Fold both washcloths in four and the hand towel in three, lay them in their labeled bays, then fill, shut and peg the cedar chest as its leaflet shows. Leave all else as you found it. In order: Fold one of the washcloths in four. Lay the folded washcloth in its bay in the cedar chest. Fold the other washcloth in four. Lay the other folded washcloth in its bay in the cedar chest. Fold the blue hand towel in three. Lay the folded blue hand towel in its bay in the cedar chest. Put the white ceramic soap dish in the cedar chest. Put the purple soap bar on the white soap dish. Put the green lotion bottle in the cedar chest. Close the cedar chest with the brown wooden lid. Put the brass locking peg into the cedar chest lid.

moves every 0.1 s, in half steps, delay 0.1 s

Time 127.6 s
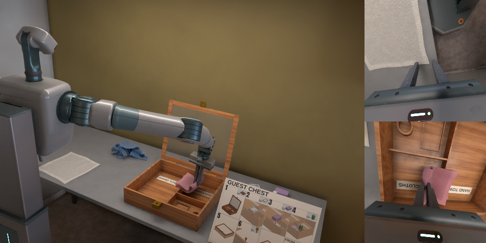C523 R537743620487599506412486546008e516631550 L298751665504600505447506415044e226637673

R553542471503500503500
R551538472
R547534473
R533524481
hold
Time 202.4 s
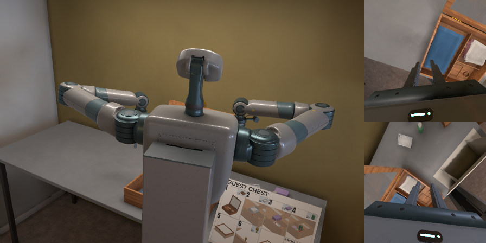C523 R575684594500600500503500400034e654611565 L456696630500600500600500503034e380614593

hold
hold
hold
hold
hold
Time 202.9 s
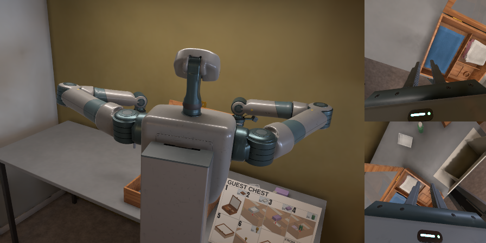C523 R575684594500600500503500400034e654611565 L455696630500600500600500503034e380614593

hold
R522514499500486500540
R548532503500472500540
R577556511500456500540
R593572519500444500522
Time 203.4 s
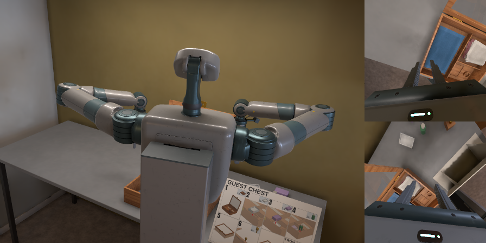C523 R579687595500600500512500401075e656613563 L455696630500600499600500503034e380614593

R598584530500436500500
R596588541500432500500
R587590554500432500500e520536471
R579590564502432500500
R571592574502432500500
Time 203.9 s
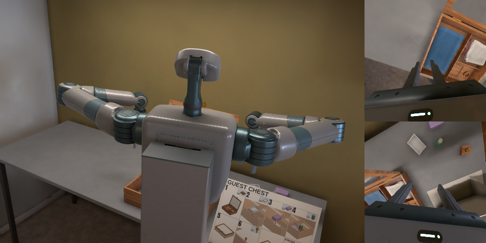C523 R599706604500600499558499419086e664623552 L455696630500600500600500503034e380614593

R564592581502432500500
R561590586502432500500
R558590587502434500500
R558590587502434500500
R556590588502434500500
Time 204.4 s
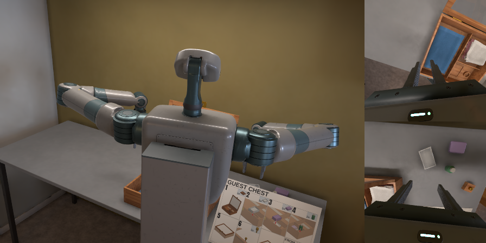C523 R610723620500600499586500450086e661629555 L455696630500600500600500503034e380614593

R555592586502434500500
R549594579502436500500
R537592559502454500500
R521584538502474500500
R508558519
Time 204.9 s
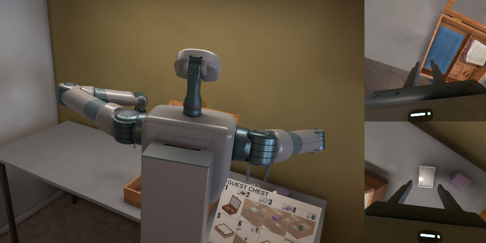C523 R621742635500600499599500489086e652640563 L455696630500600500600500503034e380614593

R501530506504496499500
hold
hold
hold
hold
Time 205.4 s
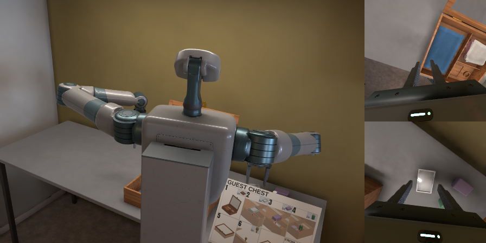C523 R621748637500600500600500492086e649644565 L455696630500600500600500503034e380614593

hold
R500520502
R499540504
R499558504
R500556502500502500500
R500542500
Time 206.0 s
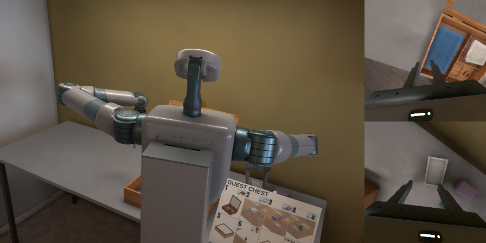C523 R621755638500600500600500492086e647647566 L455696630500600500600500503034e380614593

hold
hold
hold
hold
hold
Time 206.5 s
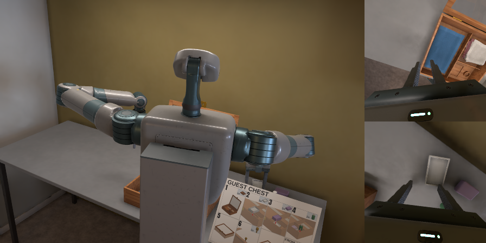C523 R621756638503600500599497490086e645649567 L455696630500600500600500503034e380614593

R501498496e502494501
R501474498501500504500e510480498
R501452496501498506500e519468495
R499434496501498506500e524464490
R499444494
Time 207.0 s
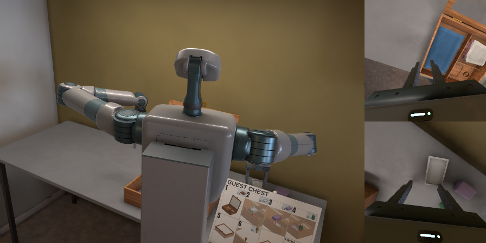C523 R621752639502600500600498491086e646647567 L455696631500600499600500503034e380614593

R499466494
hold
hold
hold
hold
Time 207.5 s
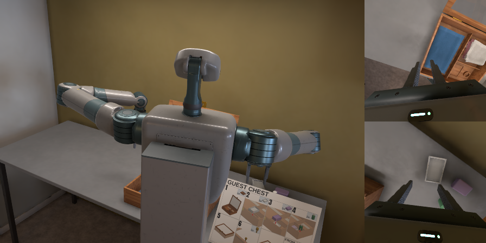C523 R621747638500600500600500491086e649643565 L455696630500600500600500503034e380614593

R517498519514502499500
R532498540528502497500
R546498557540502497500
R547498561542502496500
R535498543533502498500
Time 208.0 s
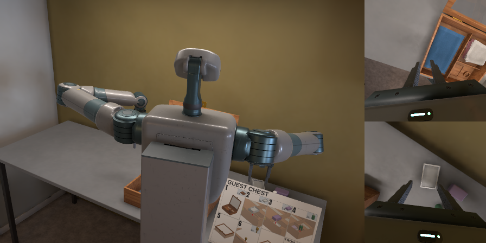C523 R626747644502599515600500490086e651643563 L455696630500600500600500503034e380614593

R518496524
hold
hold
hold
hold
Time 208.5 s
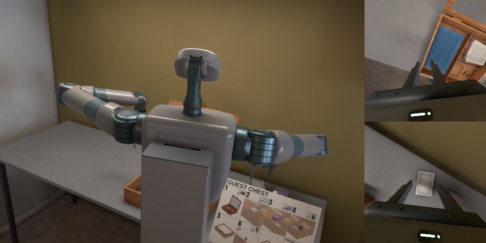C523 R630747649502597525599501490086e654644560 L455696630500600500600500503034e380614593

R501520504
R502544510501500498500
R502560510
R501560506
R500542502
hold
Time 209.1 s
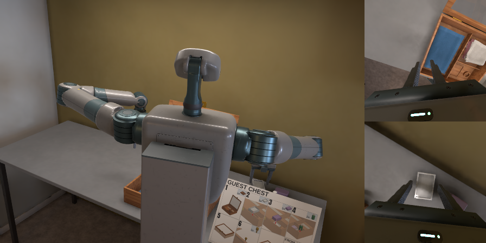C523 R630755651503597526599500490086e650649562 L455696630500600500600500503034e380614593

R500506498
hold
hold
hold
R500498498500500500494
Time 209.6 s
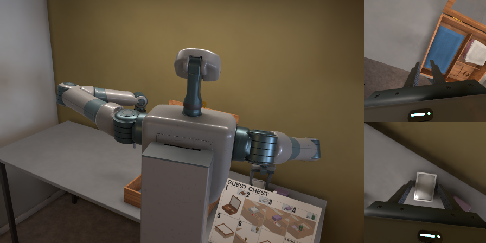C523 R630758651503597526599500490086e649650562 L455696630500600500600500503034e380614593

hold
R500498498500500500494
hold
R500498498500500500494
hold
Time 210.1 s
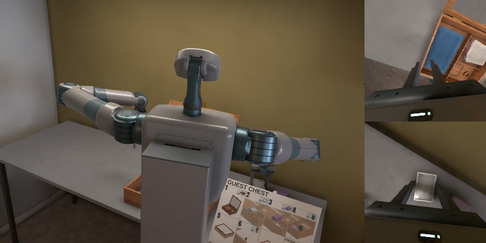C523 R630758651503597526599500490070e649650562 L455696630500600500600500503034e380614593

R501498498500500500494
hold
R501498498500500500494
hold
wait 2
R499470496
